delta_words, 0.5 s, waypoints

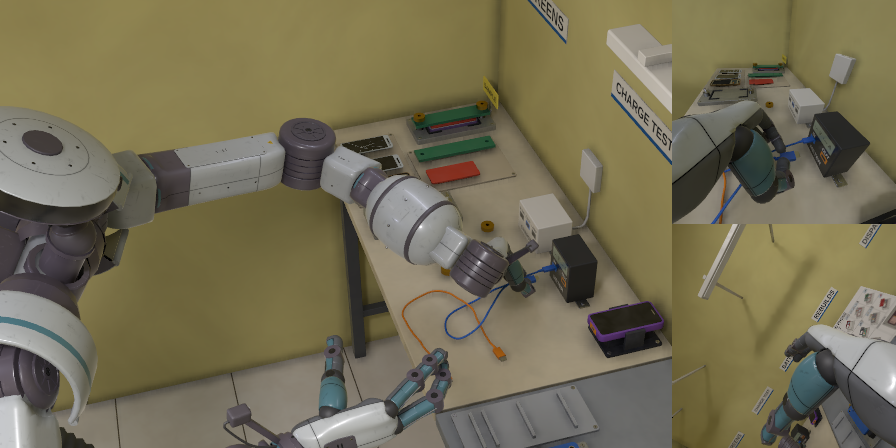R -4 981 944, 33 -8 94, 94 -6 -34, 119, tips 21 -14 152, 30 130 154, 6 130 155. L 282 1423 1557, 55 83 14, 25 0 -97, 3, tips 25 -40 133, 27 -71 136, 9 -56 79. Base. Camera 1483, -4 63 78, 100 7 0

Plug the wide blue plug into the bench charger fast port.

R right 0 L left 27 up 1 away 113 ccw 1 tipleft 1 close 3t500496499i500503498m500500501 B500500500
